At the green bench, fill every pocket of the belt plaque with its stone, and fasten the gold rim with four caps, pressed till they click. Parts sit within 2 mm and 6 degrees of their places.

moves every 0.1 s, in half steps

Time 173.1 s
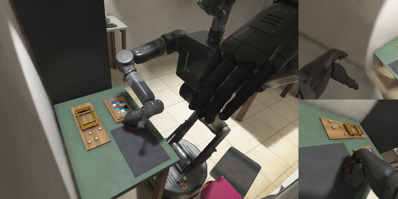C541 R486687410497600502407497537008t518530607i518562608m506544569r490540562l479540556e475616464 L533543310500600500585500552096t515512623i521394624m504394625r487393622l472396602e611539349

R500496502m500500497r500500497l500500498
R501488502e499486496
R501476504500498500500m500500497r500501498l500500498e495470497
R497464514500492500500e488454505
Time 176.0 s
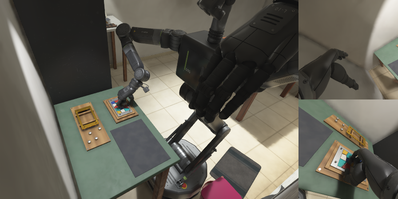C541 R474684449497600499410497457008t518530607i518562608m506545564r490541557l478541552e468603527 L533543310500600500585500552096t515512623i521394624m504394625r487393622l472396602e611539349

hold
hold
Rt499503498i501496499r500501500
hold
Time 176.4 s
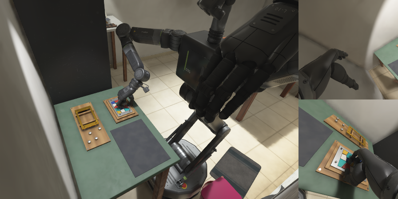C541 R474684449497600499410497457008t518530607i518562608m506545564r490542557l478541552e468604527 L533543310500600500585500552096t515512623i521394624m504394625r487393622l472396602e611539349

R502500500
hold
R500500500
hold
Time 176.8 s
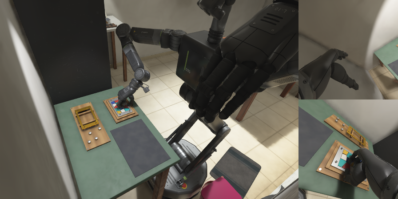C541 R474684449497600499410497457008t517530607i518563609m506545564r490542557l478541552e468604526 L533543310500600500585500552096t515512623i521394624m504394625r487393622l472396602e611539349

hold
Rt500501499i500497499
Rt500500501i500499500
R500500500t500499500i500501500
Rt500498500i500502500
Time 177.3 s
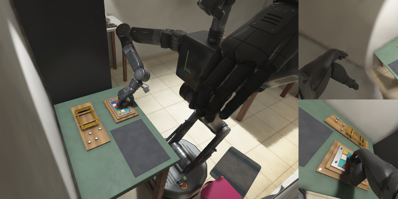C541 R474684449497600499410497457008t517530607i518562609m506545564r490542557l478541552e468604526 L533543310500600500585500552096t515512623i521394624m504394625r487393622l472396602e611539349

Rt500497500i500503500
Ri500503500
Rt500498500
Rt500498500
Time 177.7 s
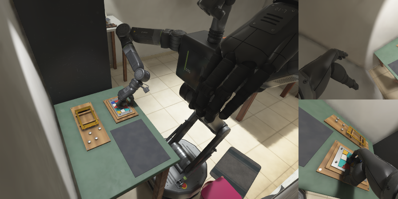C541 R474684449497600499410497457013t517527606i518566609m506545564r490542557l478541552e468604526 L533543310500600500585500552096t515512623i521394624m504394625r487393622l472396602e611539349

R500494502
R500486502
R497474495t500501500i500501500m500499503r500500502l500500502
R491464486t500502500i500500499m500499505r500500503l501498503
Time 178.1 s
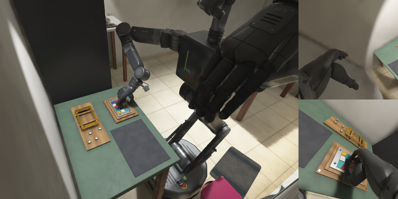C541 R474681449497600499410497457013t517527607i518566609m506544565r490542558l478541553e468602527 L533543311500600500585500552096t515512623i521394624m504394625r487393622l472396602e611539349

R482460465500496500500m500499507r500500504l501498503
R471466442500494500500m500500506r500500504l500499502
R461478423500492500500i499500500m500500505r500500502l500500502
R455492413500490500500r500500502l500500502e485486433
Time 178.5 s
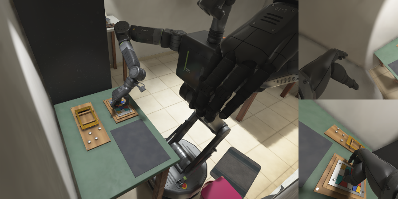C541 R467675436497600499412497453011t517528607i518566608m506543573r490542562l478540556e466598520 L533543310500600500585500552096t515512623i521394624m504394625r487393622l472396602e611539349

R456498418500490500500m500500502r500500502e488490436
R464500434498492500500l500500502e493494449
R479500460
R492500484r500499501l500500502
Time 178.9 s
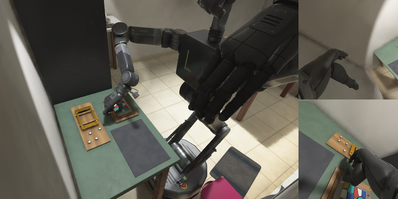C541 R461676423498600499414497448011t517528606i517566608m506543574r490542564l478540558e464597509 L532544310500600500585500552096t515512623i521394624m504394625r487393622l472396602e612539349

R499500498l501500501
Rr500499501
R500498502r500499501l501500501
hold
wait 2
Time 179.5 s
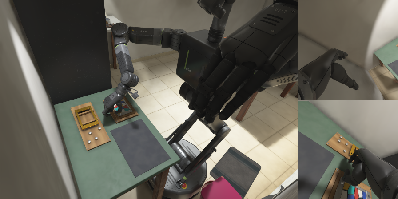C541 R460676423497600498414497449011t517528606i517566608m506543574r490540566l479539560e464597508 L532543310500600500585500552096t515512623i521394624m504394625r487393622l472396602e612539349

hold
hold
R501496502
hold
R501498502
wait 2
Rt500499501i500501502m500500501
Rt501493509i499509511m499501512
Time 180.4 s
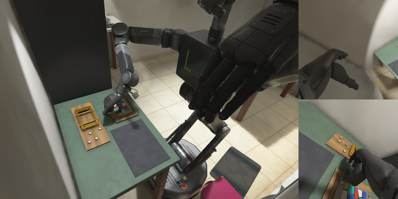C541 R461676423497600498414497449012t517528607i517566608m506543574r490540566l479539560e464597508 L532543310500600500585500552096t515512623i521394624m504394625r487393622l472396602e612539349

Rt501479517i501523517m499513534
Rt501470517i504533514m498544548
Rt498468508i507529505m500558538
Ri505515499m501545518
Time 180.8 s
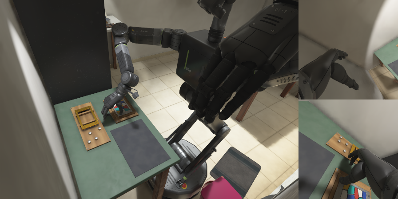C541 R461676423497600498414497449075t518499625i520600626m505579623r490540566l479539560e464597508 L532543310500600500585500552096t515512623i521394624m504394625r487393622l472396602e612539349

Rt497489498i503506499m502526502
Rm501511500
hold
Rm500503500
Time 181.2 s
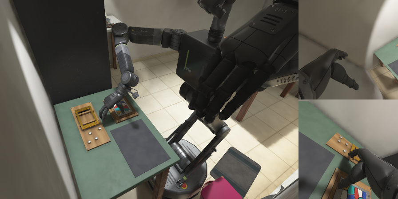C541 R461676423497600498414497449096t515488623i523606624m506606626r490540566l479539560e464597508 L532543310500600500585500552096t515512623i521394624m504394625r487393622l472396602e612539349

Rt500502501i500498501m500498500
R500496502502500499500
R495494503503500497500
R481490502t500501500
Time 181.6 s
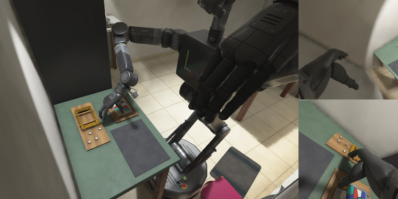C541 R460675423499600500414499449096t515490624i523604625m506604626r490540566l479539560e464596508 L532543310500600500585500552096t515512623i521394624m504394625r487393622l472396602e612539349

R458492503
R425492503
R396496504500502500500
R377498506
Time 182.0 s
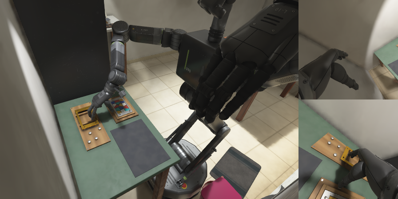C541 R443674424499600500414499449096t515490624i523604625m506604626r490540566l479539560e465595510 L533543310500600500585500552096t515512623i521394624m504394625r487393622l472396602e612539349

R382502505
R403504504498502501500
R434504503
R467502502
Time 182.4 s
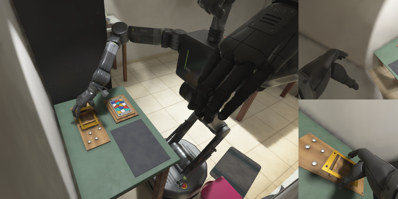C541 R425675424499600499413499450096t515490624i523604625m506604626r490540566l479539560e464596508 L532544310500600500585500552096t515512623i521394624m504394625r487393622l472396602e612539349

R489502502
hold
hold
hold
R500502502500498500500
